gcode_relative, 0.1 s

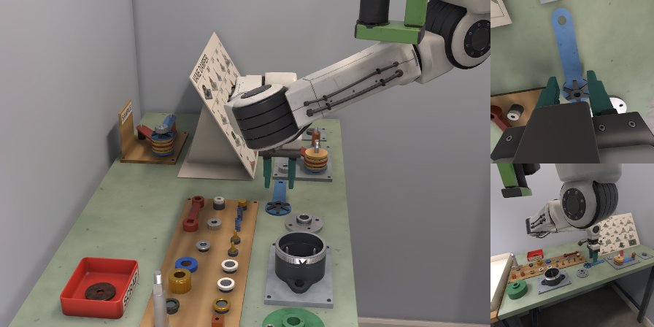R 680 -88 908, 0 0 -100, -96 -28 0, 44. Base. Camera 261 1188 1603, 33 -84 -44, -93 -37 0

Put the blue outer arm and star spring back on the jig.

G91 G1 X0.3 Y0.2 Z-10.7
